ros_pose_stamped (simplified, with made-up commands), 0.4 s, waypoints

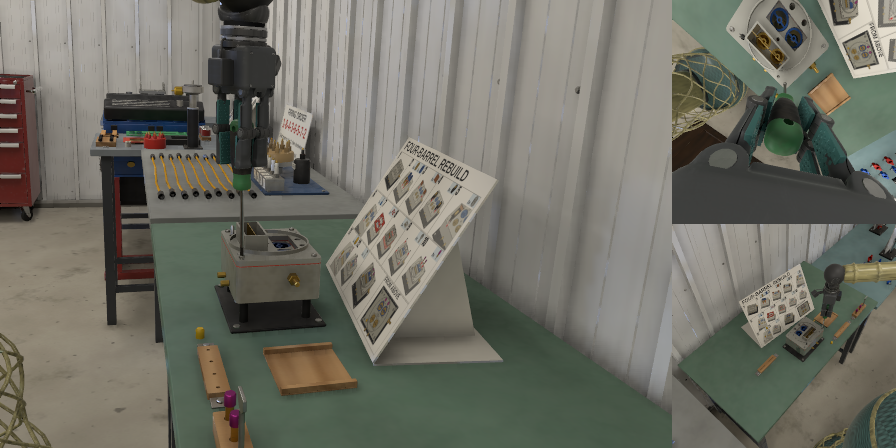R 671 3 270, 0 0 -100, 86 -50 0, 31. Base. Camera 1010 -857 413, -21 94 -26, 97 24 6
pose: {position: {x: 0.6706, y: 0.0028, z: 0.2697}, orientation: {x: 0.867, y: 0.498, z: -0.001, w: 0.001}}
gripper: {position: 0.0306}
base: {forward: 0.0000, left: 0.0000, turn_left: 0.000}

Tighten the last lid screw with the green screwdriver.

pose: {position: {x: 0.6713, y: 0.0074, z: 0.2684}, orientation: {x: 0.996, y: 0.092, z: -0.003, w: 0.002}}
gripper: {position: 0.0000}
base: {forward: 0.0000, left: 0.0000, turn_left: -0.001}
